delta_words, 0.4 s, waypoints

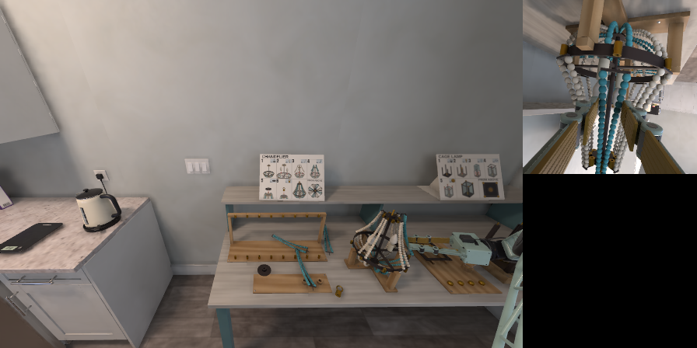R 775 695 657, -90 24 37, -38 0 -92, 40. Base. Camera 907, 0 42 91, 100 0 0

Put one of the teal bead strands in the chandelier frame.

R down 4 away 1 ccw 1 close 9 B500500500
